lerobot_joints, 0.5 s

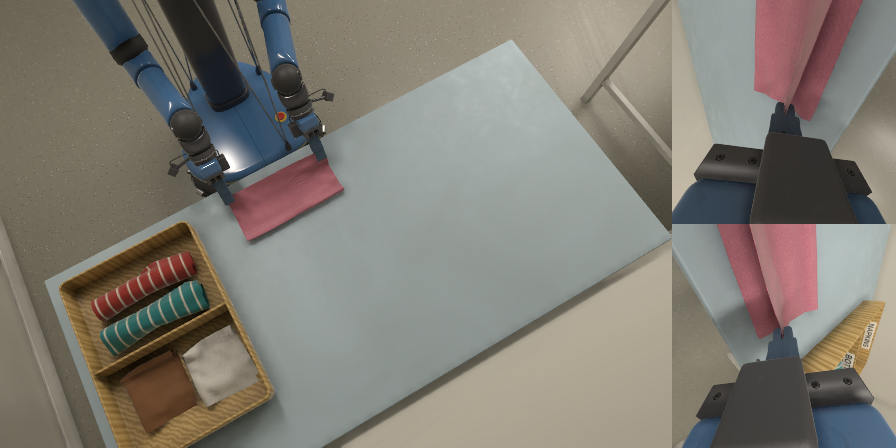R joints -8 -2 105 -7 -60 -81, 570 -167 43, 68 0 -73, 73 0 68, 2. L joints -17 1 101 -13 -62 -71, 579 109 43, 68 0 -73, -73 0 -68, 2. Torso joints 672. Base. Camera 1169 -102 1318, -29 11 -95, 48 88 -4
{"right_j1.pos": -8.3, "right_j2.pos": -2.1, "right_j3.pos": 105.0, "right_j4.pos": -6.6, "right_j5.pos": -60.5, "right_j6.pos": -80.7, "right_grip.pos": 2, "left_j1.pos": -17.2, "left_j2.pos": 1.3, "left_j3.pos": 101.2, "left_j4.pos": -13.5, "left_j5.pos": -61.6, "left_j6.pos": -70.8, "left_grip.pos": 2, "t1.pos": 671.5, "forward.pos": 0.0, "left.pos": 0.0, "turn_left.pos": 0.0}

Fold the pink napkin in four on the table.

{"right_j1.pos": -8.4, "right_j2.pos": -2.4, "right_j3.pos": 102.1, "right_j4.pos": -6.7, "right_j5.pos": -58.1, "right_j6.pos": -80.3, "right_grip.pos": 0, "left_j1.pos": -17.0, "left_j2.pos": 1.2, "left_j3.pos": 98.4, "left_j4.pos": -13.1, "left_j5.pos": -59.6, "left_j6.pos": -70.4, "left_grip.pos": 2, "t1.pos": 671.5, "forward.pos": 0.1, "left.pos": 0.0, "turn_left.pos": 0.0}
